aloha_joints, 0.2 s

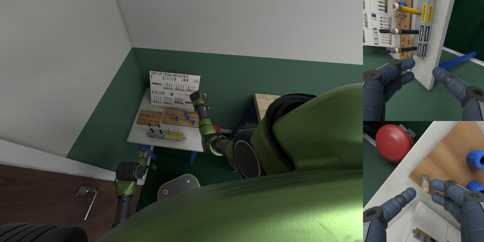R joints 13 18 73 -36 -71 -115, 586 -399 75, 0 0 -100, -31 95 0, 22, tips 0 -20 146, 12 18 147, -12 19 147. L joints -25 -31 137 0 -98 -1, 350 92 193, 67 -33 -66, -60 29 -75, 26, tips 0 22 145, 12 -21 147, -12 -21 147. Torso joints 785. Base. Head -22 60. Camera 94 -26 924, 46 -19 -87, -38 -92 0
[-0.441, -0.545, 2.395, 0.003, -1.703, -0.010, 0.20, 0.000, 0.022, 0.145, 0.012, -0.021, 0.147, -0.012, -0.021, 0.147, 0.224, 0.313, 1.272, -0.623, -1.245, -2.005, 0.17, 0.000, -0.020, 0.146, 0.012, 0.018, 0.147, -0.012, 0.019, 0.147, 0.785, 0.000, 0.000, 0.000, -0.392, 1.044]

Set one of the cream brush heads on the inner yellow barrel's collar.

[-0.441, -0.545, 2.395, 0.003, -1.703, -0.010, 0.21, 0.000, 0.022, 0.145, 0.012, -0.021, 0.147, -0.012, -0.021, 0.147, 0.222, 0.322, 1.197, -0.638, -1.193, -1.962, 0.17, 0.000, -0.019, 0.146, 0.012, 0.018, 0.147, -0.012, 0.019, 0.147, 0.785, 0.000, 0.000, 0.000, -0.389, 1.042]
